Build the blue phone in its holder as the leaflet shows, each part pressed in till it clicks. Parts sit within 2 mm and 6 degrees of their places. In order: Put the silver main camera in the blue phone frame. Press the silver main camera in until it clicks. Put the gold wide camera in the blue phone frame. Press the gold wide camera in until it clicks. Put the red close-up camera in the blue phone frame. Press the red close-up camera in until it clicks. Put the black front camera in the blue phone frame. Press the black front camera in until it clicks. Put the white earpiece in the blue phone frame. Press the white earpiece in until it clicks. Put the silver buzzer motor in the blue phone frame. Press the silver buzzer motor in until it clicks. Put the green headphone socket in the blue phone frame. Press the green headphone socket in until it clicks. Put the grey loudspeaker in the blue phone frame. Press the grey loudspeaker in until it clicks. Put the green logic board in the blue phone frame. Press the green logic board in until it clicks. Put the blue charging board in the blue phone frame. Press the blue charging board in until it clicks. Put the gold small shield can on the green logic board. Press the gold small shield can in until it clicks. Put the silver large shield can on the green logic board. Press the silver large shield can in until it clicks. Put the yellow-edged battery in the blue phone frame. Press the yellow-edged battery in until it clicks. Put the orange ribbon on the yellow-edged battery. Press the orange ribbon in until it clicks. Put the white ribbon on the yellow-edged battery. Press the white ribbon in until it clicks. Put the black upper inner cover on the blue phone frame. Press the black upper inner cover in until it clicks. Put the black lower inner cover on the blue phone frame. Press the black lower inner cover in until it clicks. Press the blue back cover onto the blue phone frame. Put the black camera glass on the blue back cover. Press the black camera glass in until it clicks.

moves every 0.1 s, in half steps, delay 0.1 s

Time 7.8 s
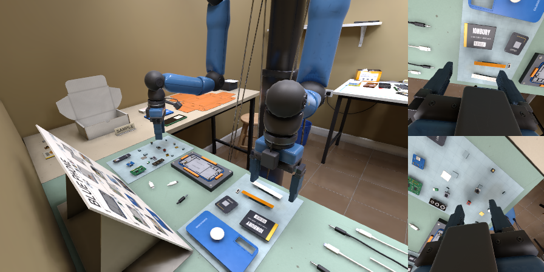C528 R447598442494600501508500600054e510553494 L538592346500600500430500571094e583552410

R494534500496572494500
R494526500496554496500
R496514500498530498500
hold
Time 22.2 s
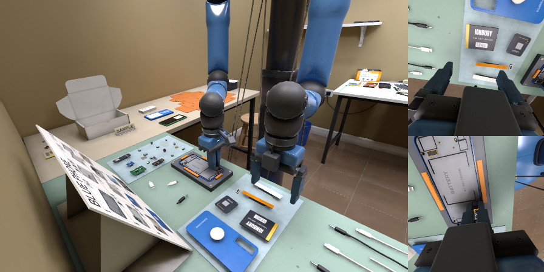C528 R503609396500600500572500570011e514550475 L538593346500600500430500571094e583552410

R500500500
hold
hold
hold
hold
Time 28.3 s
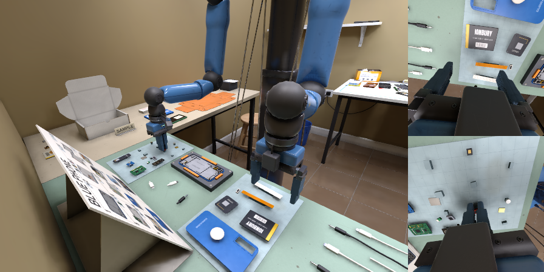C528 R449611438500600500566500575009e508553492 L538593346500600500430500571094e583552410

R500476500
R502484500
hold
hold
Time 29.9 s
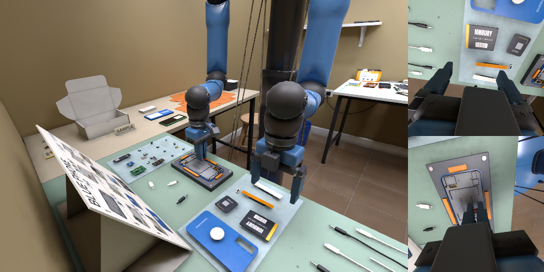C528 R494605404499600500571500571009e512552483 L538593346500600500430500571094e583552410

R532516476
R513510491
hold
R498500500
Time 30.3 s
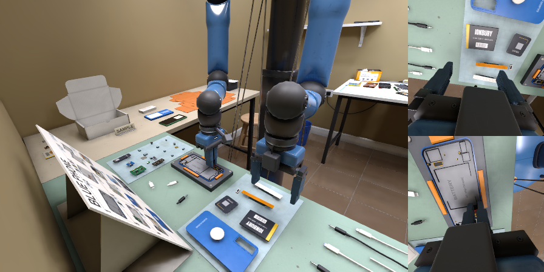C528 R501608399499600500571500570009e514551478 L538593346500600500430500571094e583552410

hold
hold
R500504500
R500506500
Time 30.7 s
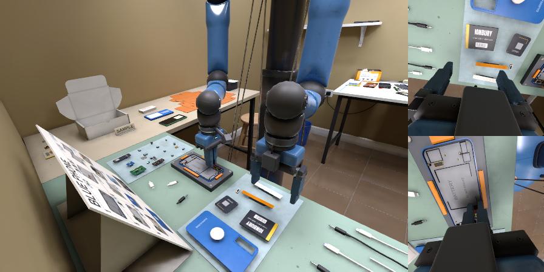C528 R500608399500600500571500570009e513551478 L538593346500600500430500571094e583552410

R500504500
R500500500500500500506
R500500500
hold
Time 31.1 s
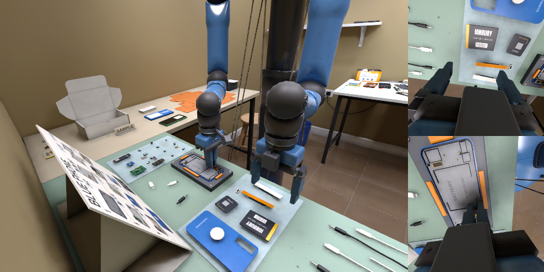C528 R500609399500600500571500570015e513550478 L538593346500600500430500571094e583552410

hold
hold
R502494500
R502488500498500500485
hold
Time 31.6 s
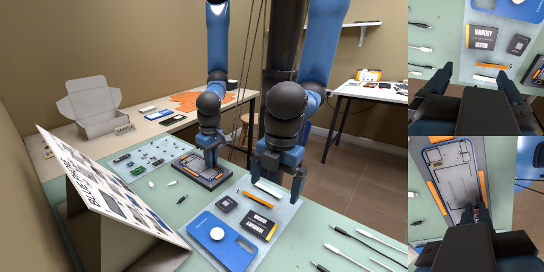C528 R501608399500600500571500570015e513550478 L538593346500600500430500571094e583552410

R500498500
hold
hold
hold
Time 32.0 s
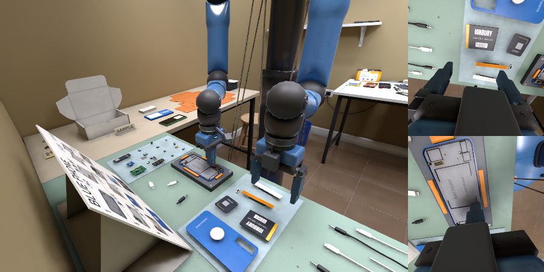C528 R501607399500600500571501570000e514551478 L538593346500600500430500571094e583552410

R500500500
R500508500
R500518500
R500524502
R500532502
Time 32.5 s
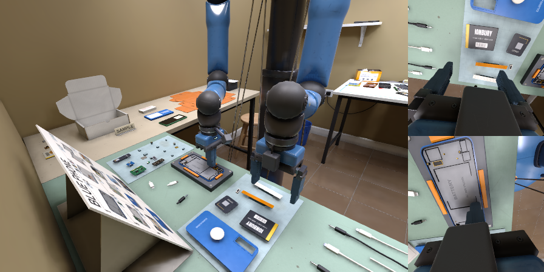C528 R501608399500600499571501570000e513550478 L538592346500600500430500571094e583552410

R500534502
R500532502
R500520502
R500506502
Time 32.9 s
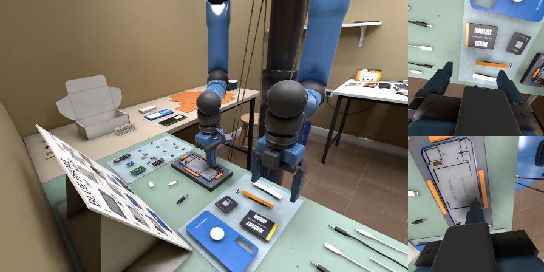C528 R501608399500600498571502570000e513550478 L539592347500600499430500571094e583552410

R500504502
R500504502502500500500
hold
R500504500
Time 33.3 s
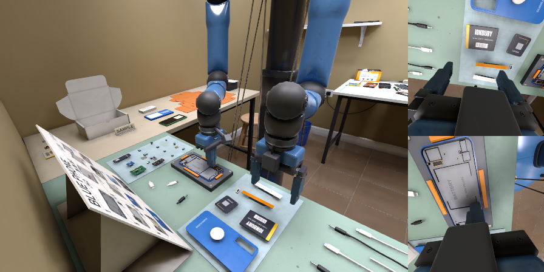C528 R501608399500600500571500570000e513551478 L538593346500600500430500571094e583552410

R500502500
R500494500
R498486504500498500518
R483486517500488500500
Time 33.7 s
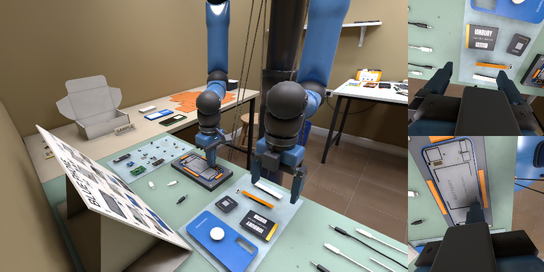C528 R501608399500600500571500570000e513551478 L538593346500600500430500571094e583552410

R462490532500476500500
R439494550500464500500
R422494565500452500500
R413494571500446500500
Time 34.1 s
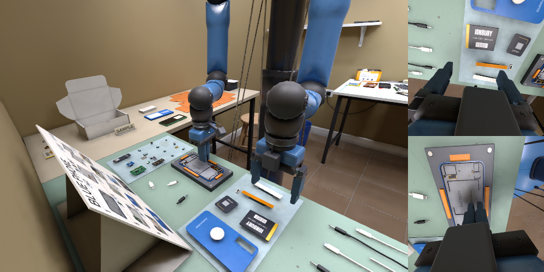C528 R492605405500600500558500582013e513552483 L538593346500600500430500571094e583552410

R409494572500444500500
R409496574502442502500
R409498576502442502500
R407498576500442500500
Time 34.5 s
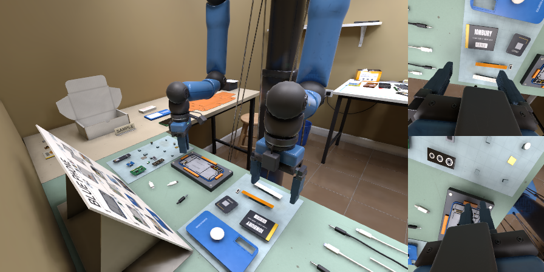C528 R472604421500600500519500598018e512553491 L538593346500600500430500571094e583552410

R409500574500444500500
R407502574502444502500
R407504574502442502500
R411504572502444502500
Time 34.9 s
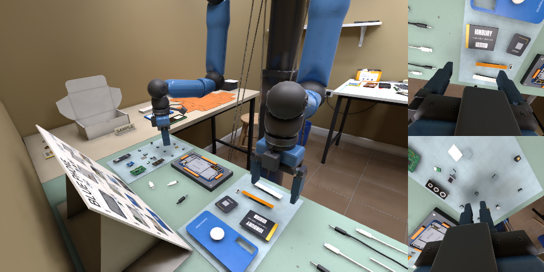C528 R449604440501600499470501595018e509553493 L538593346500600500430500571094e583552410

R418504567502450502500
R437504552502460502500
R456502535500472502500
R477500517500486500500
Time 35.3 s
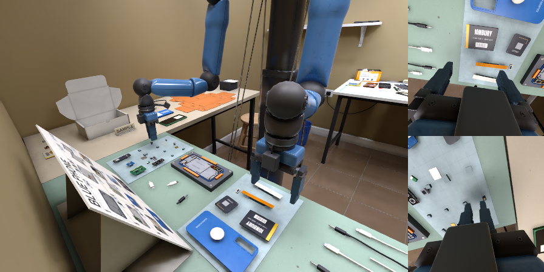C528 R434605453500600500439500579018e503552492 L538593346500600500430500571094e583552410

hold
hold
R500500500
R500502500
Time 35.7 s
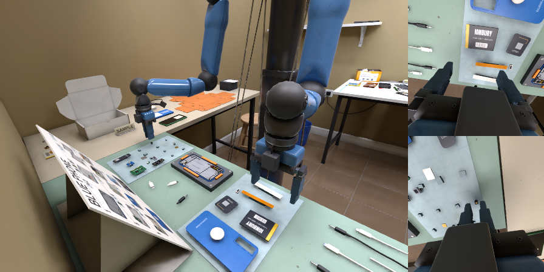C528 R432605455500600500436500577018e502552492 L538593346500600500430500571094e583552410

R500516500500494500500
R500530500500490500500
R500530500
R500522500
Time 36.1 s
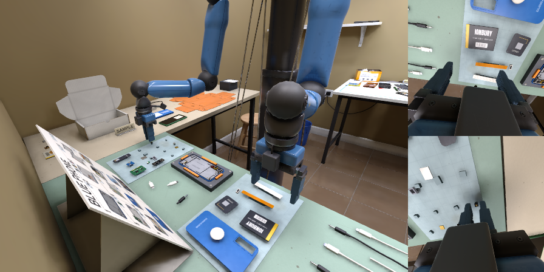C528 R432610455500600500433500574018e502552492 L538593346500600500430500571094e583552410

R500510500
R500502500
R500500500500500502489
hold
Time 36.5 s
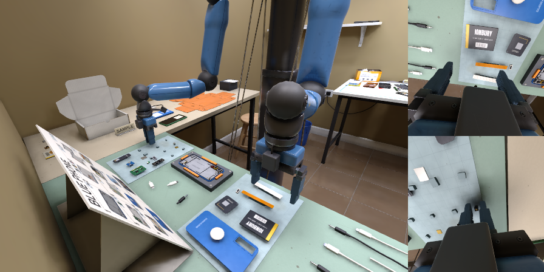C528 R432612455500600500433500574018e503552492 L538593346500600500430500571094e583552410

hold
hold
hold
hold
